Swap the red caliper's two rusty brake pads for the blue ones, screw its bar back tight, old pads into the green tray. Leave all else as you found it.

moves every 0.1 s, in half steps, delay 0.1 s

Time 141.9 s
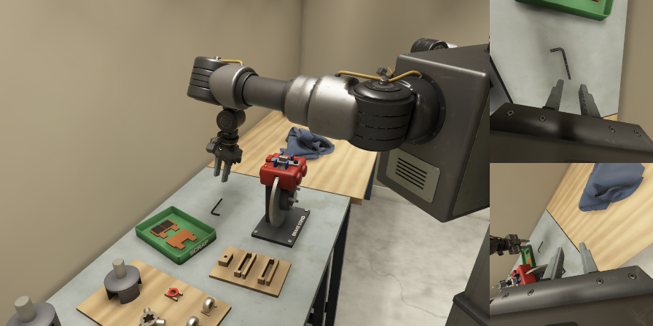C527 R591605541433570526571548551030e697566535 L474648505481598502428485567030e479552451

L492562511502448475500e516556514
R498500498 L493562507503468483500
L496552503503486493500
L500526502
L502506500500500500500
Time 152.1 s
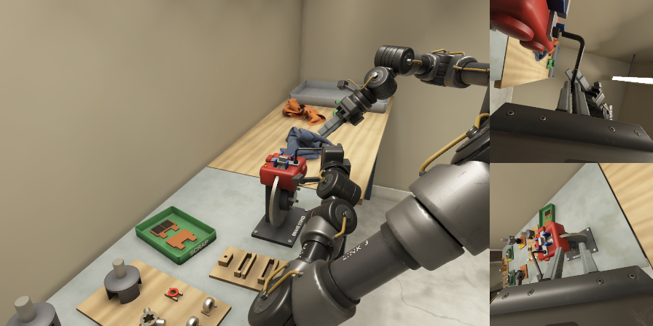C527 R554605496428570498545548575030e653566532 L552604469507500600500400500005e514621347

L500500500
hold
L500500498500498500500
hold
L500502498
hold
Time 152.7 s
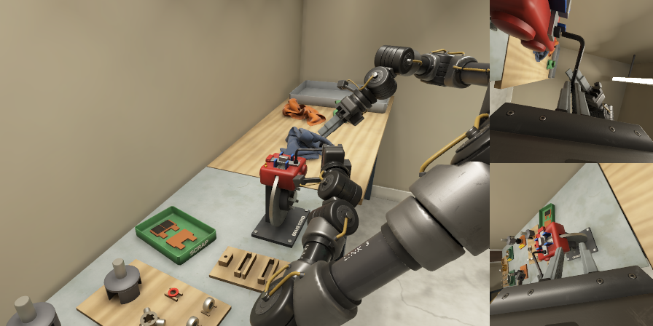C527 R554605496428570498545548575030e653566532 L552605469506500600500400500005e514622348

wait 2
L500500500
L500502502
L500504502
L500508500
L500510500
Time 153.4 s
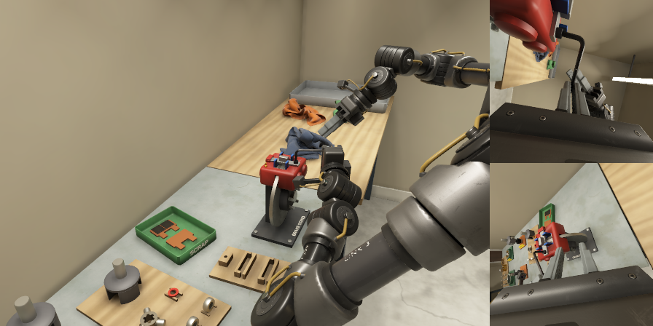C527 R554605496428570498545548575030e653566532 L552605470506500600500400500005e515622347

L500510500
hold
hold
L500500498
L499500492500510500500
L497500482500522500500
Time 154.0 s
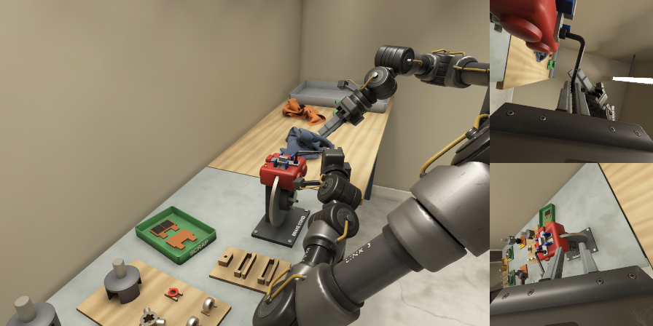C527 R554605495428570498545548575030e653566532 L552607469506500600500400500005e515623347

L497500478500528500500
L495500479500528500500
L493502479498526500500
L493502479498526500500
L490502477500526500500
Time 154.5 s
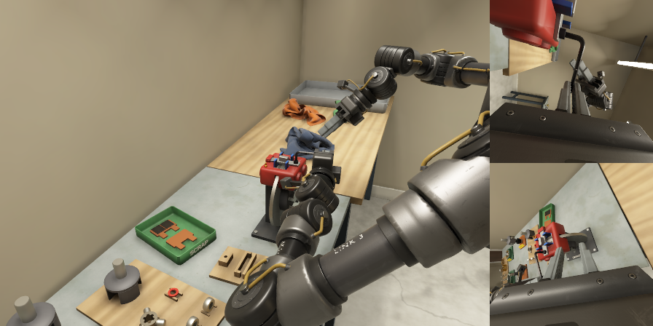C527 R554605496428570498545548575030e653566532 L552606465531500595500400500005e504610341

L490502477500524500500
L491502483498514502500
L495502491498504502500
Le495492497
hold
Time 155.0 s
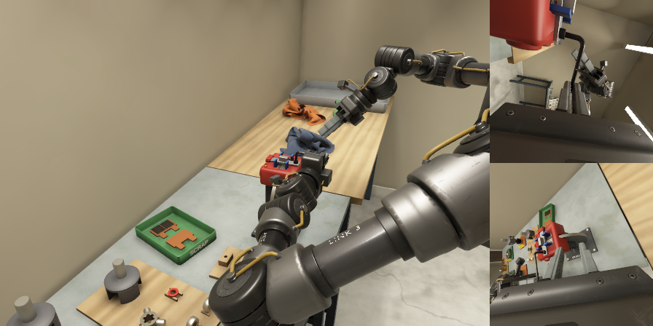C527 R555605496428570498545548575030e654566532 L550606461547500588500400500005e499604339

hold
L492502489500508500500
L489502483500516500500
L487502482500518500500
L487502482500518500500
